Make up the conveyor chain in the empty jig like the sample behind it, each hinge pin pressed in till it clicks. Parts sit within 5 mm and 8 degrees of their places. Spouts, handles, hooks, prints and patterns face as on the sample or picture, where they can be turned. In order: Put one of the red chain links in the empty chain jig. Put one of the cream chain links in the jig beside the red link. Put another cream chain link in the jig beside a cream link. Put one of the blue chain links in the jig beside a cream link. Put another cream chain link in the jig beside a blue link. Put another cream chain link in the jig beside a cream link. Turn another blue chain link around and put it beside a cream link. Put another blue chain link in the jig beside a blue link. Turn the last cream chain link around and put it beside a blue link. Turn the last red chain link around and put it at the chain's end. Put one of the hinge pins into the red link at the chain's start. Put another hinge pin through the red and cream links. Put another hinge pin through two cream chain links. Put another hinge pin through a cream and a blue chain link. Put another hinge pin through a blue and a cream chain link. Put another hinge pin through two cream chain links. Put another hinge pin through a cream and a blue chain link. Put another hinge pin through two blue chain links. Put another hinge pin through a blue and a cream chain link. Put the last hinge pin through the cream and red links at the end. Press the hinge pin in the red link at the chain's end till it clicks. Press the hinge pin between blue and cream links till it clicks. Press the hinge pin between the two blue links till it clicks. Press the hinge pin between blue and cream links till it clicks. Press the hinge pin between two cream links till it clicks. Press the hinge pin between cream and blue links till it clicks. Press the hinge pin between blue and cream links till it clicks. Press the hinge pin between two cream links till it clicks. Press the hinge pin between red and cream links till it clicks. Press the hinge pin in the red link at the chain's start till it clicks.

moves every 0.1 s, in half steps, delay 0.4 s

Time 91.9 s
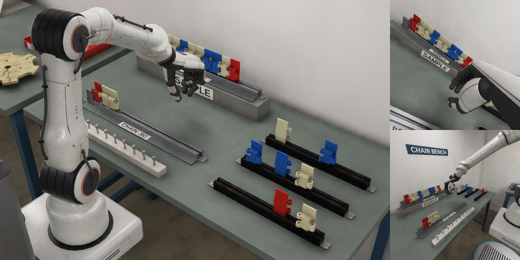C536 R491738618504600504567495574022t522544677i534588678m509588678r486557594l470556584e428629506

R583498422
R578498419
R577498416
R576498414500500500500
R572498414
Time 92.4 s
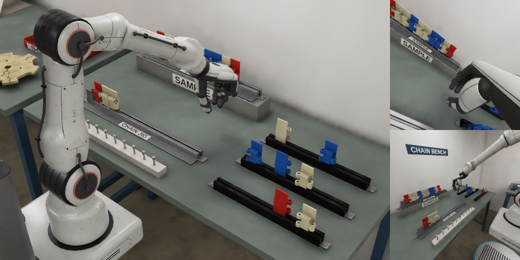C536 R515738599503600504568495573022t522544677i534588678m509588678r486557594l470556584e430629502

R567498418498500499500
R559502425
R547504439
R532506458
R516506479
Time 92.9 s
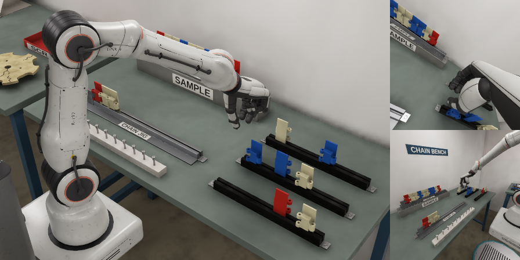C536 R535737577503600505568494573022t522544677i534588678m509588678r486557594l470556584e434629500

R505504491
hold
R498500499
hold
hold
